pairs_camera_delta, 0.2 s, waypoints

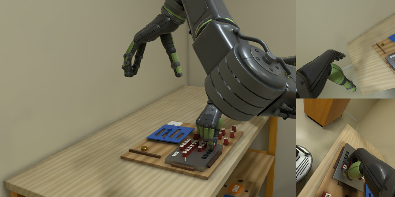R 226 161 1101, 4 97 25, -56 23 -80, 3, tips 14 34 124, 16 59 125, 7 45 63, -10 43 56, -22 42 51. L 16 -65 756, 5 96 27, 91 6 -41, 96, tips 15 12 123, 21 -106 124, 4 -106 125, -13 -107 122, -28 -104 102. Base. Camera 515, -5 -96 -27

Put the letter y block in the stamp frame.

R: position x=+0 y=+0 z=+0 rotation rx=+0.2 ry=+0.0 rz=+0.0 grip=+4 thumb thumb_x=-1 thumb_y=-3 thumb_z=+0 index index_x=+0 index_y=+2 index_z=+0 ring ring_x=+0 ring_y=-1 ring_z=+0 little little_x=+0 little_y=+0 little_z=+0 | L: position x=+0 y=+0 z=+0 | base forward=+0 left=+0 turn_left=+0.0
